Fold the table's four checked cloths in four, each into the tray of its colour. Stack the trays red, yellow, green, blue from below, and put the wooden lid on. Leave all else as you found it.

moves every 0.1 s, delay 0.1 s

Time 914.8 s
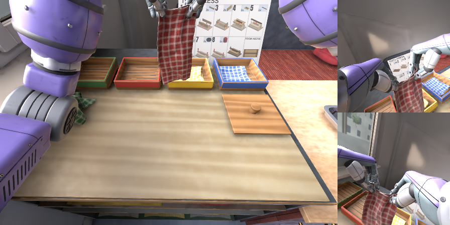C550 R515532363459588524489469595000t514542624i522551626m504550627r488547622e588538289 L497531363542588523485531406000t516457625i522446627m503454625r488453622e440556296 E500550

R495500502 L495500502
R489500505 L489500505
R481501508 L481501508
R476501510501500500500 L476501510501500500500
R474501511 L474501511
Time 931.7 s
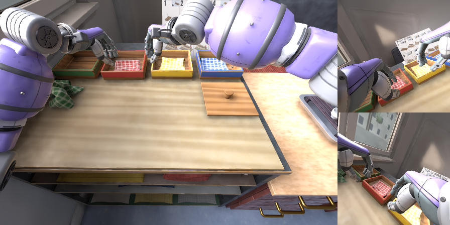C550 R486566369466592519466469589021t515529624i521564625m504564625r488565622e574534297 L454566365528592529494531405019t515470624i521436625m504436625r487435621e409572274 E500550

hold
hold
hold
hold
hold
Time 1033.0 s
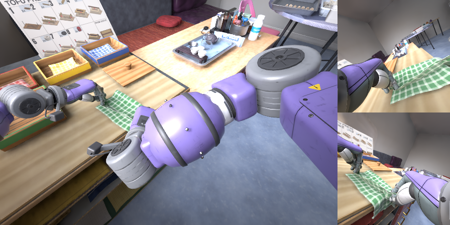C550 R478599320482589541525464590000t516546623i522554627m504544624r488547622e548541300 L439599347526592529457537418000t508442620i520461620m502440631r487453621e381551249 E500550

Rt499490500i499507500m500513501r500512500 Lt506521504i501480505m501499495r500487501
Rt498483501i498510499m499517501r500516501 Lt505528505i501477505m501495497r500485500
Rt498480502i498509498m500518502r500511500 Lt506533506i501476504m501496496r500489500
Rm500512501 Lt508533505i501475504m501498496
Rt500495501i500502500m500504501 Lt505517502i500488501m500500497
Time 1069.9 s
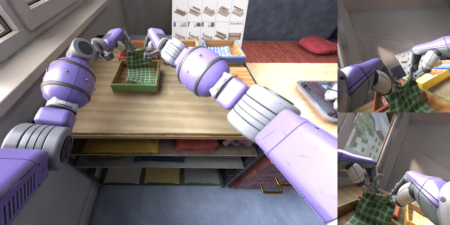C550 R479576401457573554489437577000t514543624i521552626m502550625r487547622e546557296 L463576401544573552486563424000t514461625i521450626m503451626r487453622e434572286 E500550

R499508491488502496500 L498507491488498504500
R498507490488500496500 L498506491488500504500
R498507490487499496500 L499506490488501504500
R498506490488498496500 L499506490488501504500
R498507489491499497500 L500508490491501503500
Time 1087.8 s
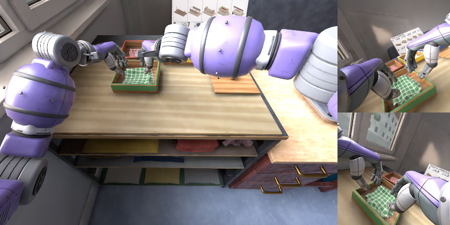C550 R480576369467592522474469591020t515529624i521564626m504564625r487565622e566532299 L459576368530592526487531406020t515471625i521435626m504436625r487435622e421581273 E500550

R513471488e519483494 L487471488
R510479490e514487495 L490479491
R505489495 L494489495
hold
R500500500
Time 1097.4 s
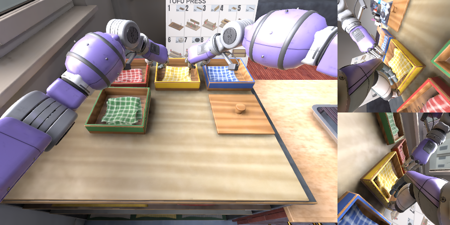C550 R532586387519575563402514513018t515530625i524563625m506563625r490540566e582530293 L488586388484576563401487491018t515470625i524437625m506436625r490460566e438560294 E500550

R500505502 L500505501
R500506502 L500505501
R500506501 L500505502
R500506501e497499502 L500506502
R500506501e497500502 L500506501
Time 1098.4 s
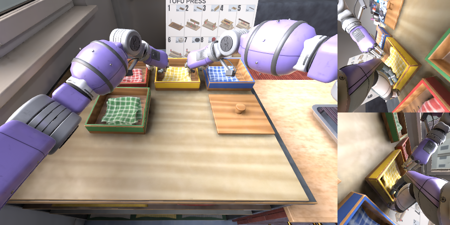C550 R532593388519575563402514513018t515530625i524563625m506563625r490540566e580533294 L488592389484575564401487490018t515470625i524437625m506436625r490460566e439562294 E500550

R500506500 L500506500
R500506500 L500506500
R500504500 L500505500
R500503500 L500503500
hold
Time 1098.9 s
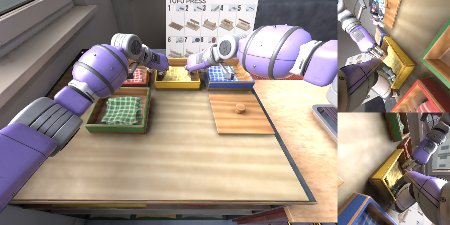C550 R532595388519575563402514513018t515530625i524563625m506563625r490540566e580535294 L488595389484575564401487490018t515470625i524437625m506436625r490460566e440563293 E500550

L500501500
hold
hold
Rt500503500i500498500m500499500 Lt500497500i500502500m500502500
Rt500506500i500495500m500495500 Lt500494500i500505500m500505500
Rt500506500i500495500 Li500505500
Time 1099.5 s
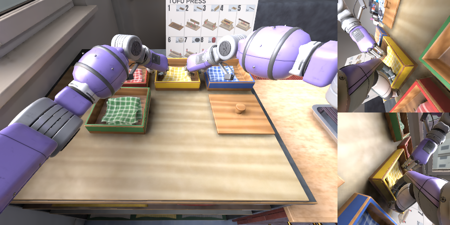C550 R532596388519575563402514513016t515531625i524562625m506563625r490540566e580535294 L488596389484575564401487490016t515469625i524438625m506437625r490460566e440563293 E500550

Rt500506500i500494500m500495500 Lt500494500i500505500m500505500
Rt500506500i500494500m500495500 Lt500495500i500502500m500505500
Rt500504500i500496500m500495500 Lt500495500i500500499m500505500
Rt501510496i499495498m500496498 Lt500495498i499504499m500502499r500500499
R500501500t503523490i497489495m499491495r500500497 Lt502482492i498510496m499508495r500500498
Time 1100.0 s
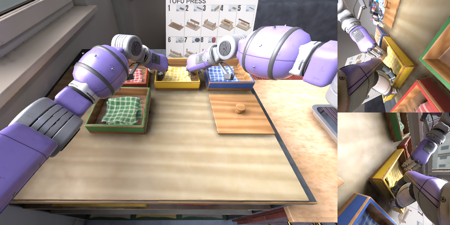C550 R532596388519575563402513513006t515536626i524557626m506557626r490540566e580535294 L488596389484575564401487490006t515463625i524441625m507442626r490460566e440563293 E500550

Rt505534482i496483492m499485491 Lt504471485i497516494m499514491r500500497
Rt505534482i496483492m499485491r500500497 Lt505467483i497517493m499516491r500500497
Ri496482492m499484491r500500497 Lr500500497
Lt504468483r500500497
Rr500500497 Lr500500497
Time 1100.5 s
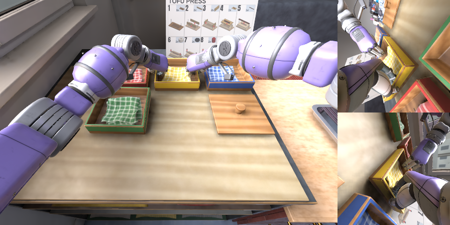C550 R532596388519575563402513513003t515539624i522556625m508556625r490540562e580535294 L488596389484575564401487490002t516461624i524444625m509444624r490460563e440563293 E500550

Rm496485492r500501497 Lr500500497
hold
Rr500501497 Lr500499497
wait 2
R500498500t505534483r500501499 L500499500r500499499
R500497500 L500498500
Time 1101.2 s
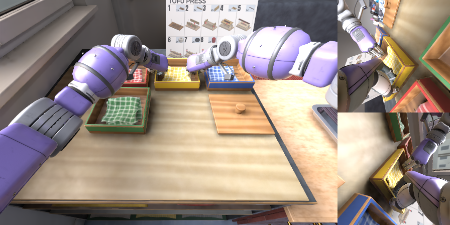C550 R532596388518575563402513513003t514539624i520556625m506556625r490542557e580535294 L488596389484575564401487490002t516461624i524444625m510444624r490459557e440563293 E500550

R500495500500500500500 L500495499
R500493499 L500492499t504467483r500499499
R500490499 L500490499
R500489499 L500490499
R500488499 L500489498
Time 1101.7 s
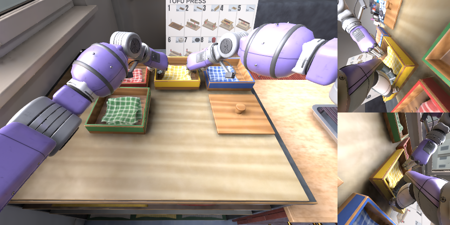C550 R532593388518576563402513512003t514539624i520556625m506556625r490543556e581534294 L488593389484575564401487490002t516461624i525444625m510444624r490458556e439562293 E500550

R500488498 L500488498
R500488498 L500487498
R500487498t504534482r500501500 L500487498
R500485498 L500486497
R500483497e503486499 L500484497
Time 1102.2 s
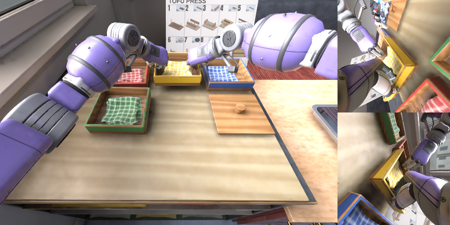C550 R532587387518575563402513512003t514539624i520556625m506556625r490543556e582531293 L488587388484575564401487491002t516461624i525444625m510444624r490457556e438561294 E500550

R500482497 L500482497i496515494m495516492
R500482497 L500482497
R500485498 L500484497
R500488498 L500488498i497515493m504512493
R500492498 L500492499500499500500
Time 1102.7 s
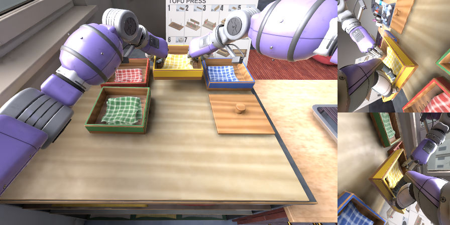C550 R532579386518575563402513512003t514539624i520556625m506556625r490543556e584525292 L488579386484575564401487491002t515461624i523444625m501444624r490457556e437558295 E500550

R500497499
Rt504533483m499484491 L500499500m499514493
hold
Rm500485492
R496499500m505488494 L496500500
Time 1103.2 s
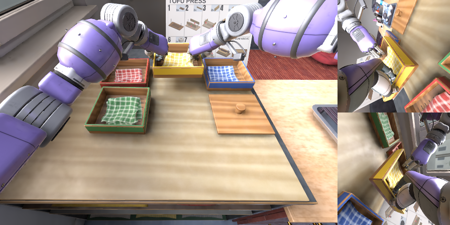C550 R532577385518575563402513512003t513538624i519555625m500556624r490543556e584524292 L488577386484575564401487490002t515461624i524444625m505444624r490457556e437557295 E500550

R490499501 L490500500
R482499501t503534483m504487494 L482499500
R477499501m501485492 L477498500
R474499500500500499500 L475498501t504467483m501513494
R474499500m498484491e482496507 L474499501500499500500
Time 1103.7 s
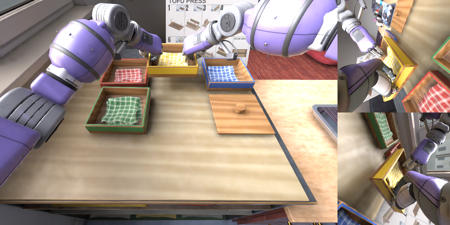C550 R526577386518575563402513512003t514538624i520556625m507556625r490543556e581524294 L482577386484575564401487490002t515461624i524444625m504444624r490457556e433557294 E500550

R474500500i500484493m496483491e481495507 L474499500
R475499501e481495506 L475499500
R476499501m502488494e482497505 L475500500
R476499501i499487494e482500505 L475499501
R476501501e481501505 L475500501
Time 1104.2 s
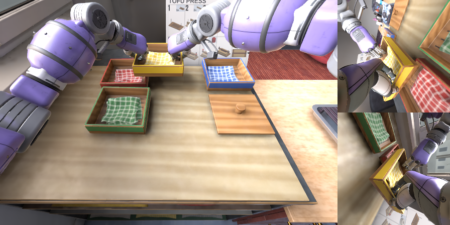C550 R512576386518575563402514512002t513538624i523555625m504555624r490543556e571522297 L468576386483575564401487490002t515461624i524444625m504444624r490457556e426557292 E500550

R475500501500499500500i498488495m501487493e479499505 L475499501
R475499501 L475500500500499500500
R475499500 L474500500
R474501500i496488495m498484491 L474500501
R474500501 L474499501
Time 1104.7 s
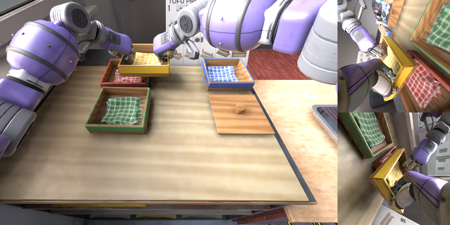C550 R501577387518576563402513511003t515538624i525556625m508556624r490543556e561523300 L457577387483575564401487489002t515461624i524444625m504444625r490457556e420557289 E500550

R474500501 L475500501
R476500501i497487495m503488494 L476501500t503467483i496516493
R478501501501500500500 L478500500
R480501501 L480501500500499501500
R482501500t504533483i497485494m501486493 L483501500
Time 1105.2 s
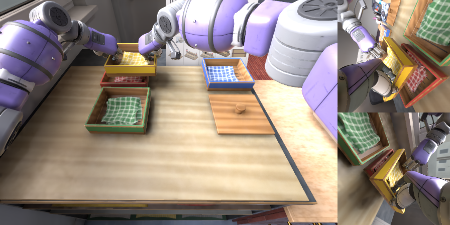C550 R487577387518576563402514511003t513539624i524556626m504556625r490543556e549525301 L443577387483575563401487489002t514461624i522444625m504444625r490457556e416556288 E500550

R484502500 L485501500
R487503500i496486494m499485492 L487502500
R489504500 L489503500
R492504500 L492504500
R495503500 L495503500
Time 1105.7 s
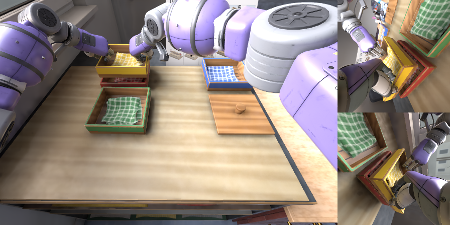C550 R479579388517575563402513511003t514538624i525556625m507556624r490543556e541527301 L435579387482575563402487489002t514461624i521444625m503444625r490457556e414555287 E500550

R498501500 L498501500
Rt504534482 L499500500t503468483m502514493
hold
hold
R500500499500500499500
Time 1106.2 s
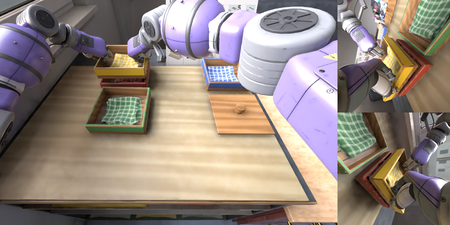C550 R478580388517575564402513511003t514539624i524556625m507556624r490543556e539528300 L434579388482575564402487488002t514461624i521444625m507444625r490457556e413555286 E500550

R499501499 L499501499m497513494
L499502499
R499502499500500499500 L499503499500500499500
R499503499t505534483i497485494m498484492e500508500 L499503499
R499503499 L499504499
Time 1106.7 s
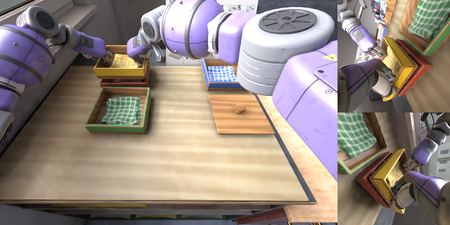C550 R478580388518575564402514511003t514539624i524556625m507556624r490543556e539528300 L433580387483575564401487488002t513461624i521444625m505444625r490457556e413556286 E500550

R499503500 L499503500
R500502500t505534482i495486494m499486492 L500502500m500514493
R500503499e500506500 L500503500
R500503500e499507500 L500503500
R500503500i496485493m497484491e499506500 L500503500
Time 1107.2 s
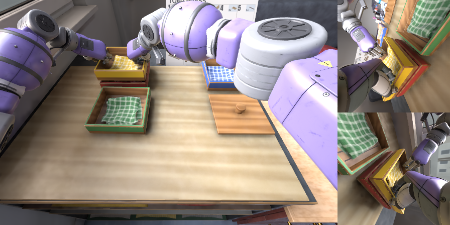C550 R477582387518575564402514511003t515538624i525556626m508556624r490543556e539531300 L433582387483576563401488489002t513461624i521444625m505444625r490457556e413556286 E500550

R500503499500500499500e499505500 L500503500
R500502499 L500502500
R500503500 L500502500
R500503500 L500503499
R500503500 L500503500
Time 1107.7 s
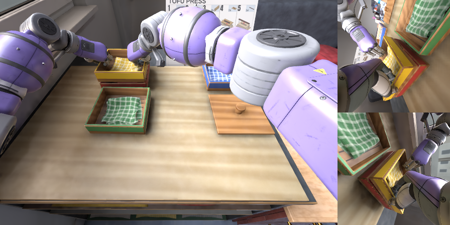C550 R477584387518575563402515511003t516538624i524556625m509556624r490543556e539534300 L433584387483575563401488489002t513461624i521444625m504444625r490457556e413557286 E500550

R500503500 L500503500
R500504500 L500503500
R501504500
R500499499 L500500500
hold
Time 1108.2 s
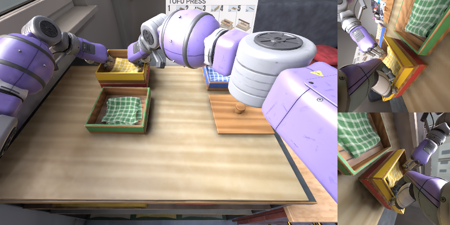C550 R477584388518575564402515511003t515538624i524555625m509555624r490543556e539535300 L433585387483575564401488488002t512461624i521444625m504444625r490457556e413558286 E500550

hold
R500500500t505535482i497486494m496483491
hold
hold
R500500500500500500500t502518493i498493497m500492496 Lt502483493i500508497m501507497
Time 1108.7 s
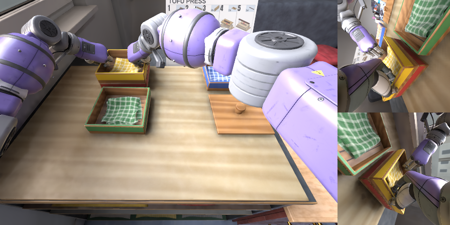C550 R477584387518575563402515511002t515538624i524556625m505555624r490543556e539534300 L433585387483575563401488489002t512461624i521444625m504444625r490457556e413558285 E500550

Rt501500500i499500500m502499500 Lt501500500i500501500m500501500
Rt500499500i500501500m503501500 Lt500501500i500499500m500499500
R501500500t500499500i500501500m502502500 Lt500501500i499498500m499498500
Rt500499500i500502500m501503500 Lt500501500i499498500m499498500
Rt500498500i500503500m501503500 Lt500502500i500497500m499497500
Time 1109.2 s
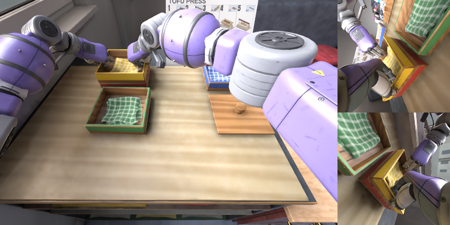C550 R477584387518575564402515511007t515536625i524558625m508557625r490543556e539534300 L433585387483575564401488488006t513464624i521442625m504442625r490457556e413558285 E500550

R500500500t500493500i500507500m500507500r500498504 Lt501506500i501494500m501494500r500501504
Rt500494500i500506500m499505501r500499505 Li502495500r500501505
Rt500496500i500503500m499503501r500499505 Lt502504500i502497500m502498500r500501505
Rm499500500r500499505 Li502500500r500501506
Rr500499504 Lr500501505
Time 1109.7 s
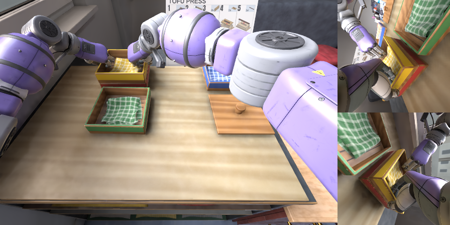C550 R477584387518575563402515511020t515530625i524564625m507564625r490542561e539534300 L433585387483575563401488488018t514469624i522436625m505436625r490459560e413558285 E500550

Rr500498504 Lr500501504
hold
hold
R500498500 L500497500
R500495500 L501494500
R500491500 L500491499
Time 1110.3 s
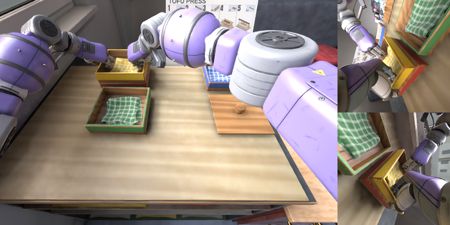C550 R477584387518575564402515511019t515530625i524564625m507563625r490540566e539534300 L433584387483575563401488488017t515470624i524437625m506437625r490460566e413558285 E500550

R500488500 L500489499
R500487500 L500487500
R500487500 L500487500
R500488498 L500488499
R500488496 L500488496
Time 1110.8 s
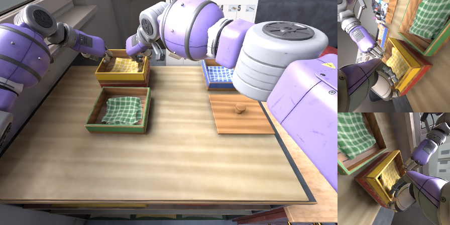C550 R477578387518575564402515511019t515530625i524564625m507563625r490540566e540531300 L433579387483575563401488488017t515470624i524437625m506437625r490460566e413555286 E500550

R500488490 L500488490
R500489485 L500489484
R500491484 L500492483
R500493487 L500494487
R500497492 L500497492
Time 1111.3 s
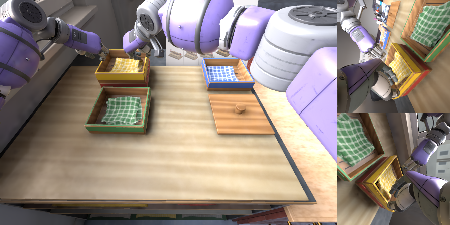C550 R477572381518575564402515511019t515530625i524564625m507563625r490540566e546527301 L433573381483575564401488488017t515470624i524437625m506437625r490460566e408556283 E500550

hold
hold
hold
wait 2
L500500501e493492498
Le487484496
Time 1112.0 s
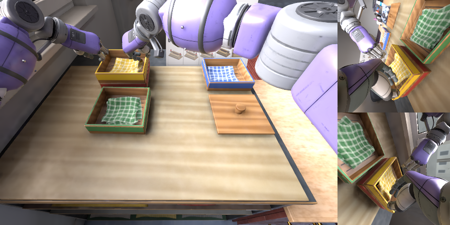C550 R477572380518575563402515511019t515530625i524564625m507563625r490540566e548526301 L433572379483575563401488488017t515470624i524437625m506437625r490460566e407556281 E500550

Le485480495
Le486478496
Le488480496
Le490480497
Le492480498
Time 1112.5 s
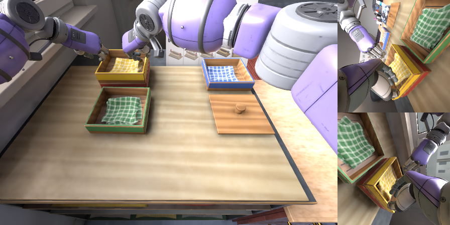C550 R477572380518575563402515511019t515530625i524564625m507563625r490540566e548526301 L433572380483575563402487488017t515470624i524437625m506437625r490460566e400547280 E500550

Le493480498
Le494480498
Le495480498
Re500497500 Le497480500
Le498482499
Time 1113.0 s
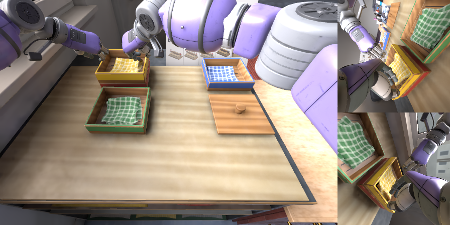C550 R477572380518575563402515511019t515530625i524564625m507563625r490540566e548526301 L433572380483575563401488488017t515470624i524437625m506437625r490460566e397536279 E500550

hold
hold
hold
hold
hold
R503500492m500501500 L502500493t500501500i500499500m501499500e495497495
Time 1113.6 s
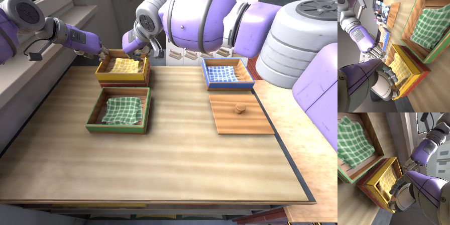C550 R477572380518575563402515511019t515530625i524564625m507563625r490540566e548526301 L433573380483575563401488488017t515470624i524437625m506437625r490460566e396532279 E500550

R505500484 L504500485500501500500e490495490
R507500474500501501500 L505500475m500499500
R507501468 L507501470500501500500
R508502465500502501500 L507501468500502500500
R507503465 L506502467
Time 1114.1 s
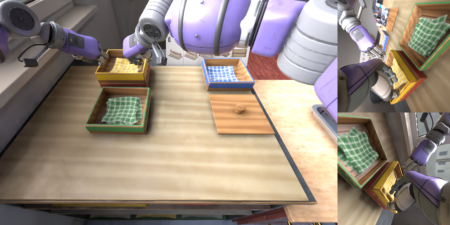C550 R479572372518575564402514512020t515530625i524564625m507564625r490540566e557523300 L435573372483575564401488489019t514471624i524436625m506436625r490460566e391530272 E500550

R506504467499502500500e519494496 L505502468
R504504469 L504503470499501500500
R503505469499501500500 L503504470
R501506469 L501506470
R500509469 L500509470500501500500
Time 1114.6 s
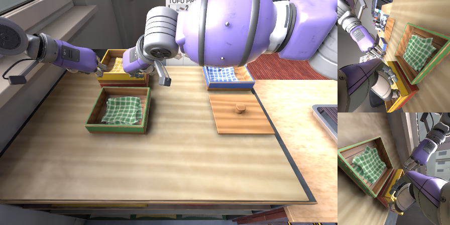C550 R482574353519575563402513514020t515530625i524564625m507564625r490540566e566521299 L437574354485575564401487491019t514471624i524436625m506436625r490460566e383530261 E500550

R499512471 L499512471e491499479
R499515475 L499515474
R499515479 L499515479
R499515485 L500516485
R499516490500500500500 L500515491
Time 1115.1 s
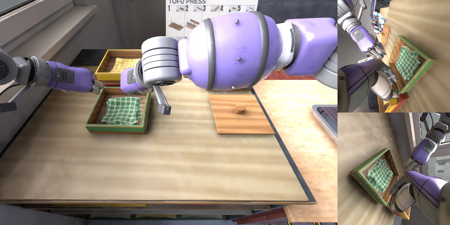C550 R482580339519575563402513514020t515530625i524564625m507564625r490540566e569526298 L437580340485575564401487492019t514471624i524436625m506436625r490460566e378531250 E500550

R500516493e500508500 L500516493
R500516494e500508500 L499516495
R500513496e500508500 L500514496
R500511498e500507500 L500511498
R500506500e500504500
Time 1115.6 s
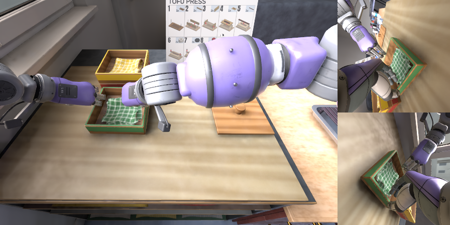C550 R481587335519575563402513514020t515530625i524564625m507564625r490540566e568531298 L437587337485575564401487492019t514471624i524436625m506436625r490460566e378533248 E500550

Re500501500
hold
hold
R500501500 L500501500
R500502500 L500503500
R500504500 L500505500
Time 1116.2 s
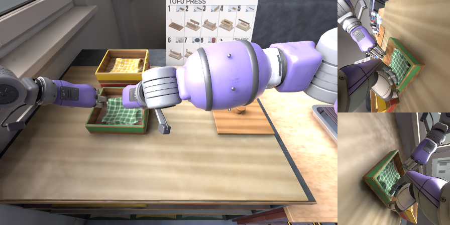C550 R481590335519575563402513514020t515530625i524564625m507564625r490540566e568532298 L437589337485575564401487492019t514471624i524436625m506436625r490460566e378533248 E500550

R500505500 L500506500
R500506500 L500506500
R500506500 L500506500
R500506500 L500505501
R499506500 L500506501
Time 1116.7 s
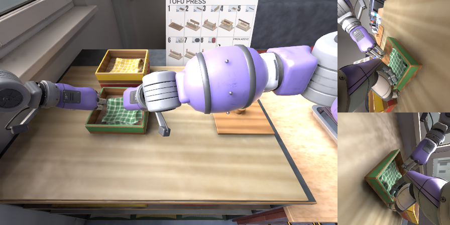C550 R481592335519575563402513514020t515530625i524564625m507564625r490540566e568533298 L437592337485575564401487492019t514471624i524436625m506436625r490460566e378534249 E500550

R499506500 L500506500
R500506500 L500506499499500501500
R500506500 L500505500
R500505500 L500505500
R500503500
